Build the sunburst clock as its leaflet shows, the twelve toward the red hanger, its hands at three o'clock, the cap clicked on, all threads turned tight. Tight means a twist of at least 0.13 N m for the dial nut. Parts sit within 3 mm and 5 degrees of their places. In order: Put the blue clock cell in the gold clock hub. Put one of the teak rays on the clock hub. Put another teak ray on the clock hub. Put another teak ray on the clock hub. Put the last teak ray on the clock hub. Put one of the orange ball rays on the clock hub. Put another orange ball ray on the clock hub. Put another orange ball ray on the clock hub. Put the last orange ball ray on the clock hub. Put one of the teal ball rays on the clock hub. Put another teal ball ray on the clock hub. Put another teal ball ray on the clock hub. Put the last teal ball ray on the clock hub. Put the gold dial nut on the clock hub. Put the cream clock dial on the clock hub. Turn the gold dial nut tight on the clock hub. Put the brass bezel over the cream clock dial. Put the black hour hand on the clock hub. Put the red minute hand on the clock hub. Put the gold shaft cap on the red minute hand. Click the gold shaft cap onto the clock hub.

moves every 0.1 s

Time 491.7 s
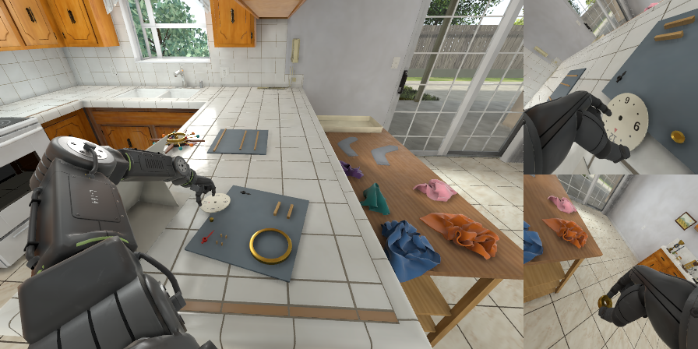C533 R659616310500600500591500542008t513525604i512555606m505538553r491536547l482535542e604569231 L444631411500600500447500415039t513496605i513425606m505463562r492466555l483468550e417549329 E548533

L500508498
L500508498
L499506498
hold
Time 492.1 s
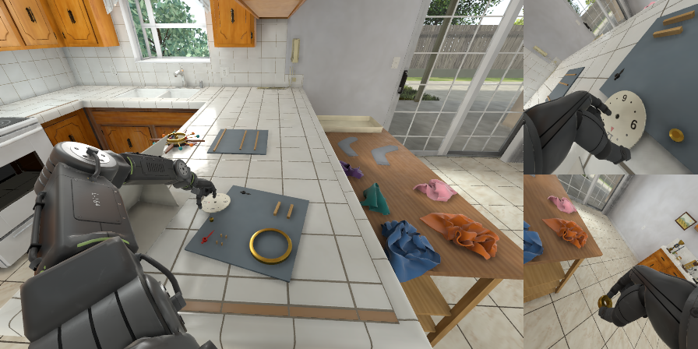C533 R659616310500600500591500542008t513525604i512555606m505538553r491536547l482535542e604569231 L444634412500600500447500415041t513497605i513425606m505463562r492466556l482467550e417552330 E548533

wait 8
L499499498
hold
hold
L501502495502500499500
L502506493503500498500
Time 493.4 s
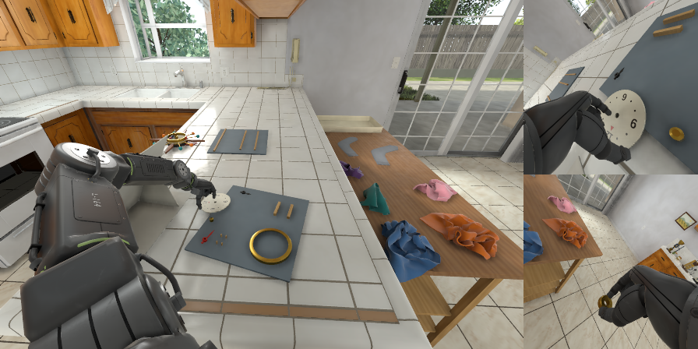C533 R659616310500600500591500542008t513525604i512555606m505538553r491536547l482535542e604569231 L444634411500600501447501415041t513497605i513425606m505463562r492466556l482467550e417552330 E548533

L502508493
L501508494502500499500
hold
hold
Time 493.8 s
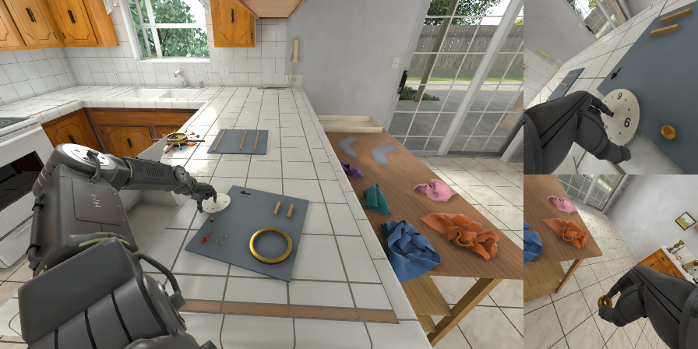C533 R659616310500600500591500542008t513525604i512555606m505538553r491536547l482535542e604569231 L445637410502600503447504415041t513497605i513425606m505463562r492466556l482467550e416553329 E548533

hold
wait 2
L499500498
L499501498
L499502498
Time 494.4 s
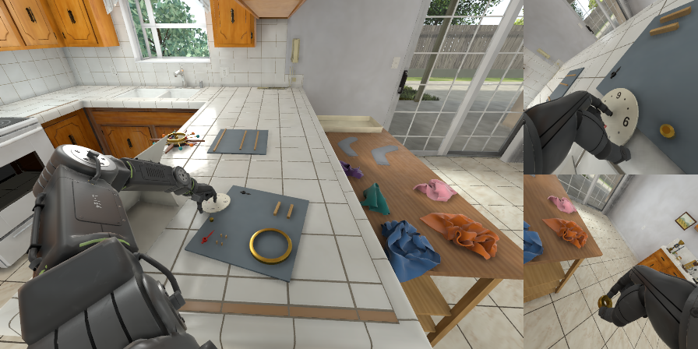C533 R659616310500600500591500542008t513525604i512555606m505538553r491536547l482535542e604569231 L445638410502600503447504415041t513497605i513425606m505463562r492466556l482467550e416553329 E548533

hold
L500501498
L500501498
L500502498
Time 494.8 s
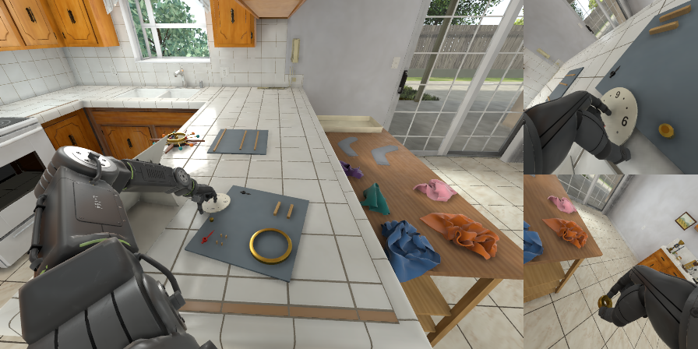C533 R659616310500600500591500542008t513525604i512555606m505538553r491536547l482535542e604569231 L445638410502600503447504415041t513497605i513425606m505463562r492466556l482467550e416554330 E548533

L499502498
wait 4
Li500500499
hold
hold
Rt501516495i502485496
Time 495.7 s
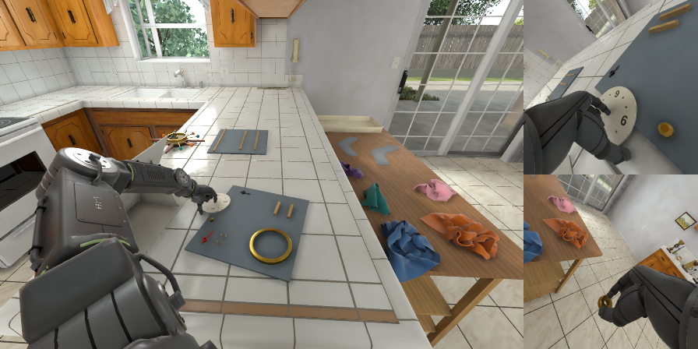C533 R659616310500600500591500542008t513525604i512555606m505538553r491536547l482535542e604569231 L445639410502600503447504415041t513497605i512424605m505463562r492466556l482467550e416555330 E548533

hold
hold
Lt499496500i500502501
Lt499490500
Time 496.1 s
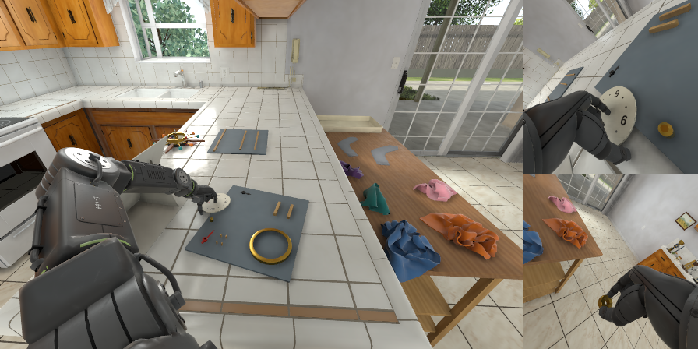C533 R659616310500600500591500542008t513526604i512555606m505538553r491536547l482535542e604569231 L445639410502600503447504415041t513497605i512424605m505463562r492466556l482467550e416555330 E548533

Lt500498500i501506501
Lt501496500i501511500m500500498r500500498l500500498
Lt501498500i501511500m500500497
Lt500494500i500510500r500500497l501500498
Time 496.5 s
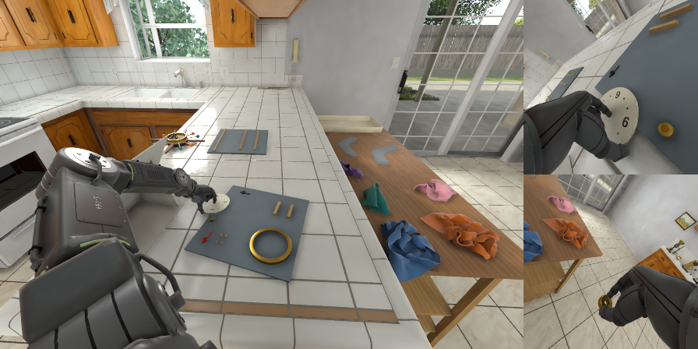C533 R658616310500600500591500542008t513526604i512555606m505538553r491536547l482535542e604569231 L445639410502600503447504415034t513493605i513429606m505463562r492466555l482467549e416555330 E548533

Lt500492499i500509499m500500497l501500498
Lm500500497r500500498
Lt501492499i501509499r500500498l500500498
Lt501492500m500500497r500500498l500500498
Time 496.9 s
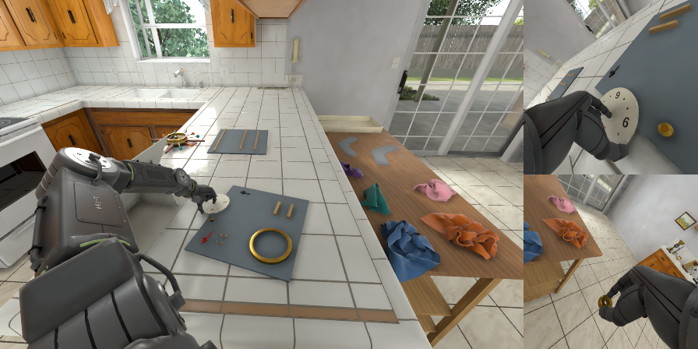C533 R658616310500600500591500542008t513526604i512555606m505538553r491536547l482535542e604569231 L445639410502600503447504415033t512492604i512431605m505463557r492466552l482467546e416555330 E548533

Lt501494500i501507500r500500498
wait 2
L499497498
L499494498
L499492498
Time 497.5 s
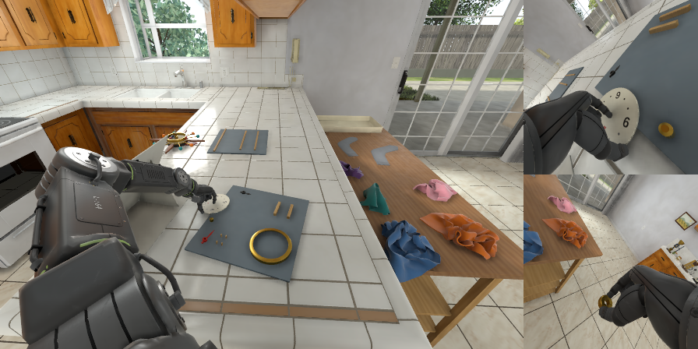C533 R659616310500600500591500542008t513526604i512555606m505538553r491536547l482535542e604569231 L445638410502600503447504415032t513492604i513432605m505463555r492466550l482467545e416554330 E548533

L499491498t500491499i500509499r500499499l500499500
Lt500492499i500509499
Lt499500500i499497500m500501506r500499504l500500505
Lr500500506
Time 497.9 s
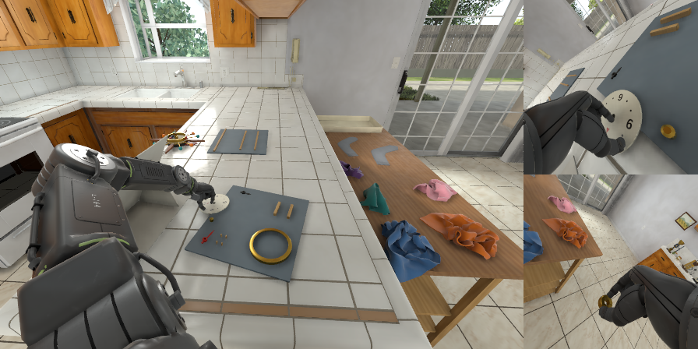C533 R659616310500600500591500542008t513526604i512555606m505538553r491536547l482535542e604569231 L445637410502600503447504415018t513483604i513441605m505464556r492466550l482466546e416553329 E548533

Li500493501m500500505
Lm500499503r500501502
Lt500501500r500500501
Lt500507500i500494500
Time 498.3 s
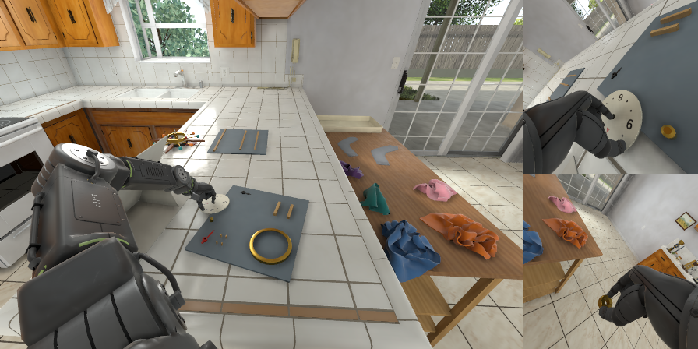C533 R659616310500600500591500542008t513526604i512555606m505538553r491536547l482535542e604569231 L445637410502600503447504415025t512487604i513434606m505463562r492466555l482467550e416552329 E548533

Lt500509500i500492500
hold
hold
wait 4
L499499497
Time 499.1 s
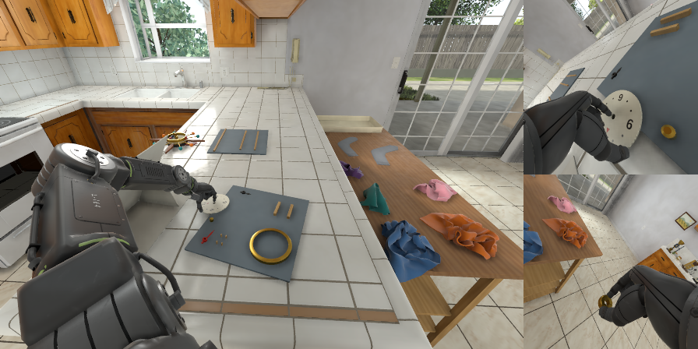C533 R659616310500600500591500542008t513526604i512555606m505538553r491536547l482535542e604569231 L445637410502600503447504415038t512495604i513426606m505463562r492466556l482467550e416552329 E548533

L498500495501500499500
hold
L499499495
hold
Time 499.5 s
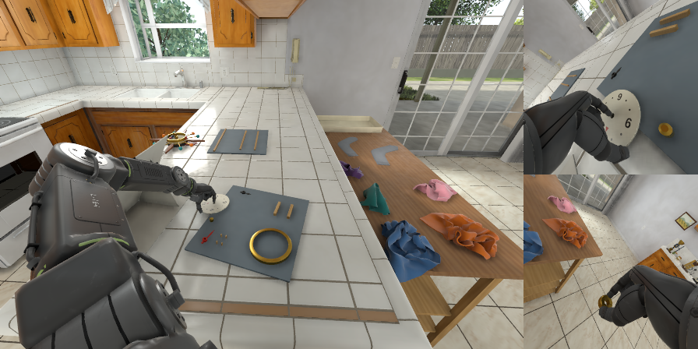C533 R659616310500600500591500542008t513526604i512555606m505538553r491536547l482535542e604569231 L444637409503600504447505416038t512495604i513426606m505463562r492466556l482467550e416552329 E548533

hold
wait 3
L499499498
L499501499
L499503499
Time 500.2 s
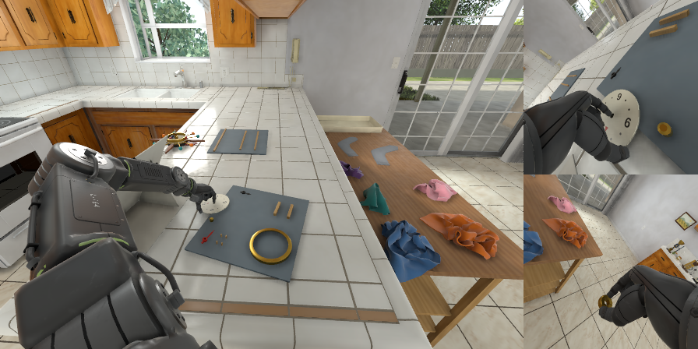C533 R659616310500600500591500542008t513526604i512555606m505538553r491536547l482535542e604569231 L444637409503600504447505415038t512495604i513426606m505463562r492466556l482467550e416552329 E548533

L499503499
L499503498
L499502498
L499502498
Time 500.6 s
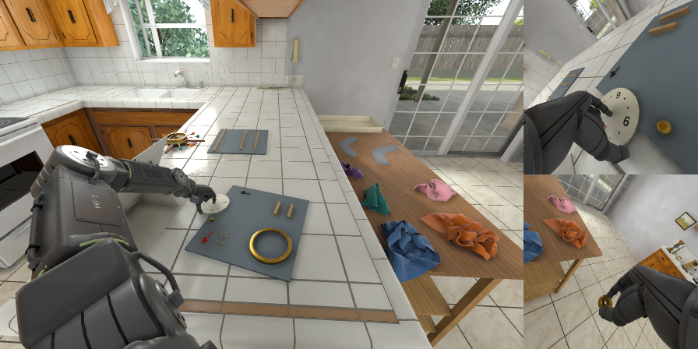C533 R659616310500600500591500542008t513526604i512555606m505538553r491536547l482535542e604569231 L444638409503600504447505415038t512495604i513426606m505463562r492466556l482467550e416553329 E548533

Rt503515495i503483494
L500501498
L500502498
hold
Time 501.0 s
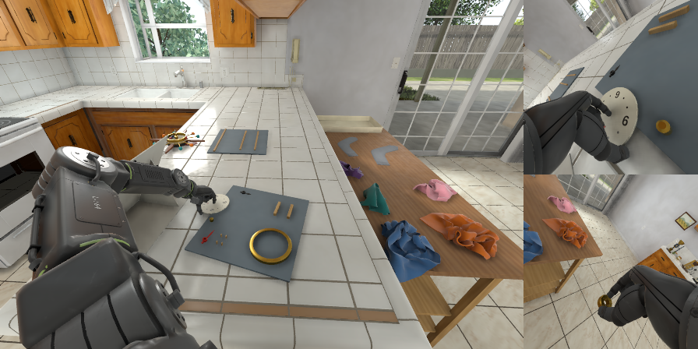C533 R659616310500600500591500542008t514526604i513555606m505538553r491536547l482535542e604569231 L444639410503600504447505415038t512495604i513427606m505463562r492466556l482467550e416554329 E548533

L499502498
Rt500515495i502485495 L499502498
L499499499
hold
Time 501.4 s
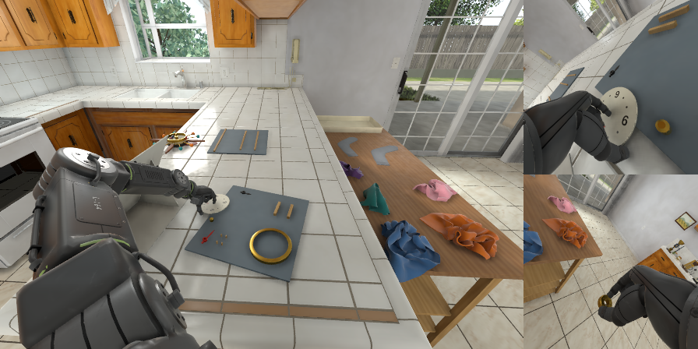C533 R659616310500600500591500542008t514526604i512555606m505538553r491536547l482535542e604569231 L444639410503600504447505416037t512495604i513427606m505463562r492466556l482467550e416554330 E548533

hold
L499499498
hold
Li499498499
Lt500498500
Li500500499
Lt500493500i500505500m500500499r500500499l500500499
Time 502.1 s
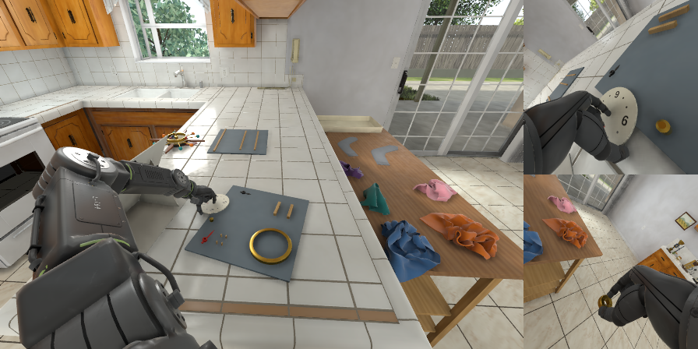C533 R659616310500600500591500542008t513526604i512555606m505538553r491536547l482535542e604569231 L444639409503600504447505416036t512494604i512427605m505463562r492466556l482467550e416554329 E548533

Lm500500497r500500497l500500498
Lt500494500i500506501
Lt501495500i501506500m500500497l500500498
Lm500500498r500500498l500500498
Lm500500498
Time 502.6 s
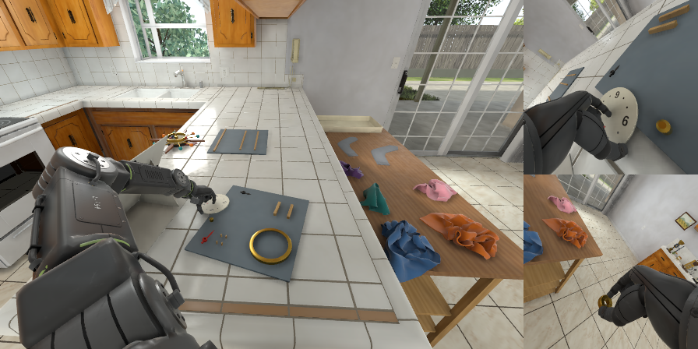C533 R659616310500600500591500542008t513526604i512555606m505538553r491536547l482535542e604569231 L444639410503600504447505415033t513491604i513429605m505463559r492466552l482467547e416554329 E548533

Li500505500
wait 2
L500499503500496500500
L501499508500491500500
L501500513500487500500
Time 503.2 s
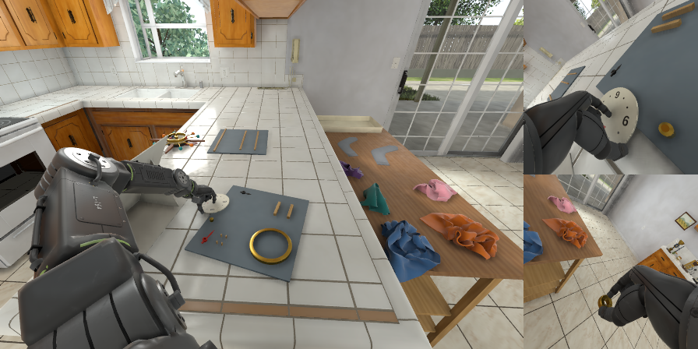C533 R659616310500600500591500542008t513526604i512555606m505538553r491536547l482535542e604569231 L444639411503600504450505414033t513491604i512429605m505463558r492466551l482467546e416555330 E548533

L502500516500485500500
L502500518500484500500
L500499519501482500500
L499500519501481500500
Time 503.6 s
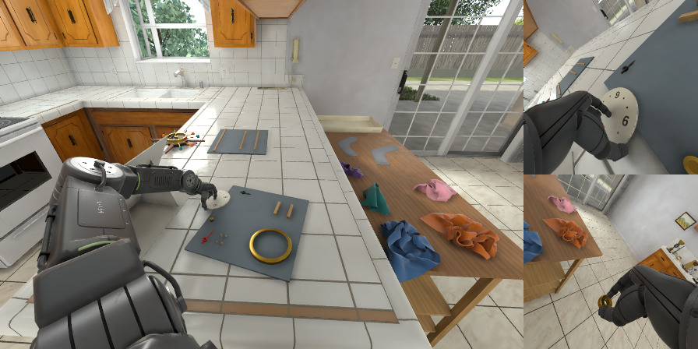C533 R658616310500600500591500542008t513526604i512555606m505538553r491536547l482535542e604569231 L445639417502600503465504406033t513492604i512429605m505463558r492466551l482467546e418561331 E548533

L498499520501481501500
L500499520501481501500
L501500520500481501500
L502500520500481500500
